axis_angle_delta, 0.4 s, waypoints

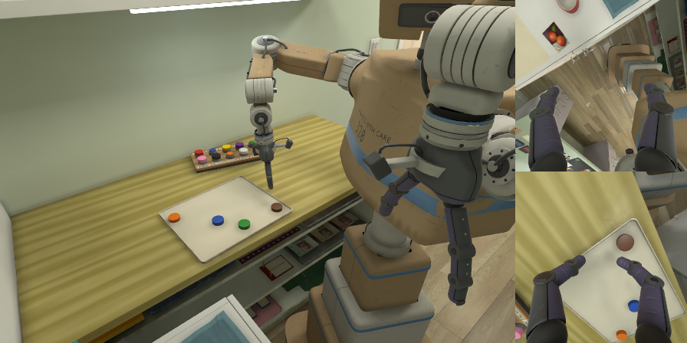R 288 -268 87, -11 1 -99, 15 99 -1, 48, tips 0 -32 146, 0 32 147. L 225 342 370, 0 0 -100, 0 -100 0, 126, tips 0 75 146, 0 -74 147. Base. Camera 465 595 661, -13 -84 -52, -98 17 -3

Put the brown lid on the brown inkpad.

right position: -0.9 5.3 -3.3; rotation: 0.14 0.54 0.83 3.1; thumb: 0.0 0.0 0.0; index: 0.0 0.1 0.0
left position: 0.0 0.1 0.0; rotation: -0.99 0.14 -0.02 0.1
base: 0.0 0.0 0.0
